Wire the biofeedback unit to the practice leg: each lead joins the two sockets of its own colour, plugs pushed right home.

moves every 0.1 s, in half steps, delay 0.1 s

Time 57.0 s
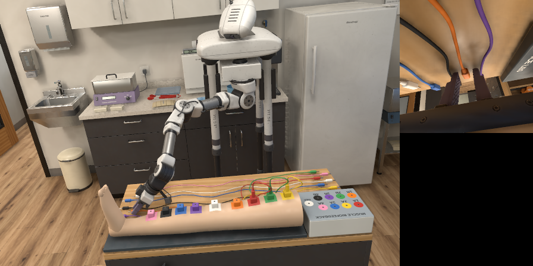C525 R409712527433574500500500400025e467638610

hold
hold
hold
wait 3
R500478500496504495500
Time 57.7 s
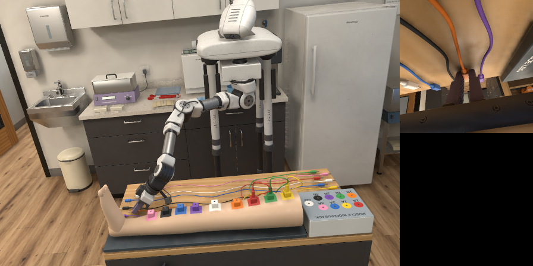C525 R409712527433574500500500400011e467638610

R502452499488510490500
R511418499482518482500
R526402498477522476500
R551394495473526473500
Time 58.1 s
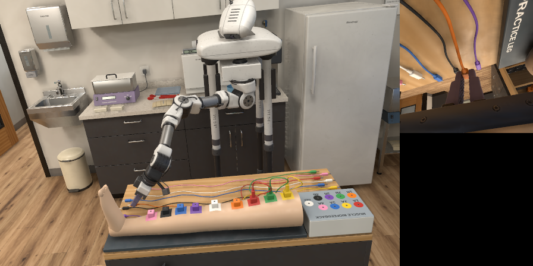C525 R411701527440580498491491401011e466633613

R576400492473528471500
R593404490473528471500
R598410492474528470500
R604416489473528468500
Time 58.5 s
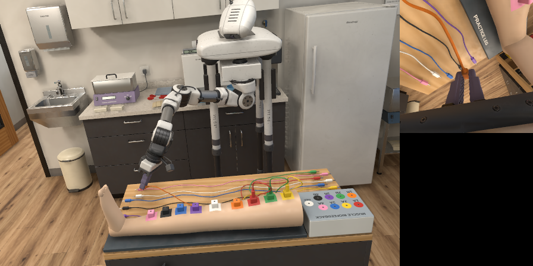C525 R427681525456589491469475408011e465622619

R607422486471530468500
R613432480469532468500
R618442478468532467500e495488518
R622454472467534465500
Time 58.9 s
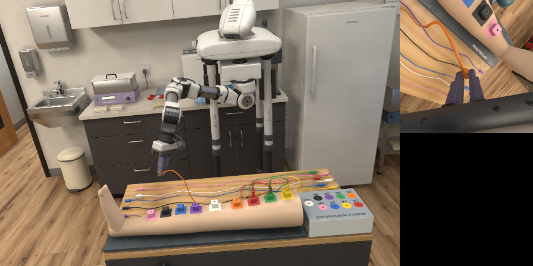C525 R449666522473594478445466424011e465614625

R623466469466536463500
R625478464464536462500
R626486461464534462500
R625496459464534462500
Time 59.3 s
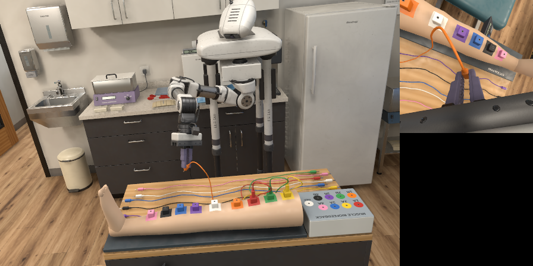C525 R475659515489591459420468449011e464613628

R626504456465536464500
R625506455465536464500
R622506454466536463500
R605516442467534465500
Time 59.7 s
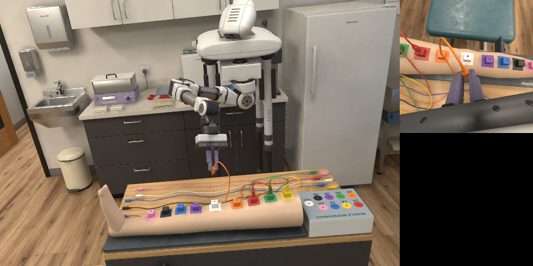C525 R501660506498579439404481478011e464615626

R582526431471530468500
R547538432478522477500
R515546444487514486500
R499544465492506493500
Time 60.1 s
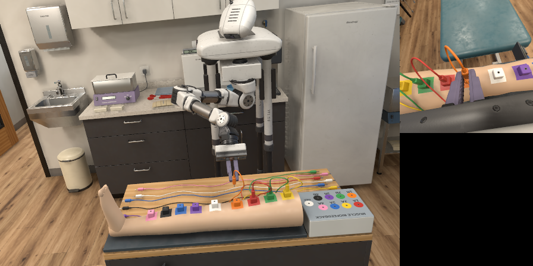C525 R515665494500567426400497496011e467621615

R497534486496502497500
R496520497
hold
R498500501
